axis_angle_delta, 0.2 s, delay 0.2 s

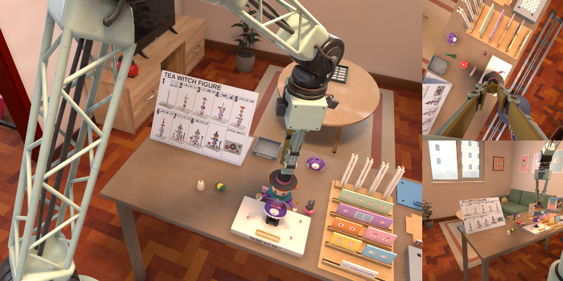R 569 -384 304, 0 0 -100, -94 -33 0, 29. Camera -125 -415 956, 70 27 -66, 38 -93 3

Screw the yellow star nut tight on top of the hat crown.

position: 0.1 -0.1 0.0; rotation: 0.00 0.00 -1.00 37.7; gripper: 2.2
